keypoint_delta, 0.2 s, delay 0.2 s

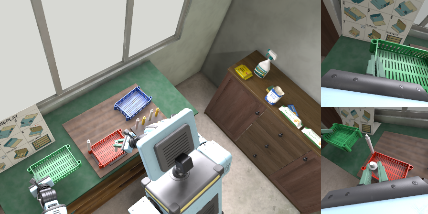R -12 1516 660, -74 65 16, 21 0 98, 18. L -427 1585 459, -53 56 64, 77 -1 64, 2. Base. Camera 2545, 14 84 52, 99 -16 0

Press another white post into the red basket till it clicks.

R430522453502499490489499456 L500500500497501497504501502 B500500500
